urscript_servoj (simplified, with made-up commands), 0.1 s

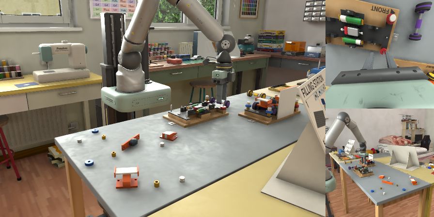R joints 1 30 31 109 -21 46 25, 486 189 79, 0 0 -100, -27 96 0, 34. Torso joints 465. Camera 1189 -623 373, -77 56 -31, 58 81 0
servoj([0.0261, 0.5312, 0.5385, 1.9021, -0.3704, 0.8060, 0.4390])
rq_move(176)
set_torso([0.465])

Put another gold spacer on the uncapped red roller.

servoj([0.1320, 0.4654, 0.5511, 1.9644, -0.3338, 0.8019, 0.3346])
